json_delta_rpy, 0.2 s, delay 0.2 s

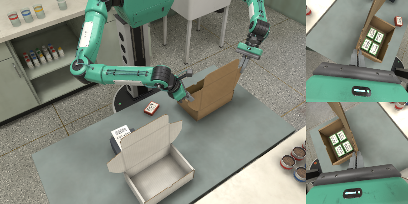R 693 -157 177, 21 59 -78, 94 -33 0, 2. L 688 153 177, 22 -58 -78, -94 -35 -1, 2. Base. Camera 1301 -702 1048, -58 34 -74, 54 84 -5

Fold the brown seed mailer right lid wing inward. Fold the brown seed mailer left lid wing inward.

{"right": {"position": {"x": -6.1, "y": 3.5, "z": -0.7}, "rotation": {"roll": 0.1, "pitch": -0.4, "yaw": -7.7}, "grip": 0.04}, "left": {"position": {"x": -6.1, "y": -3.7, "z": -0.2}, "rotation": {"roll": -0.1, "pitch": -0.2, "yaw": 7.6}, "grip": 0.04}}
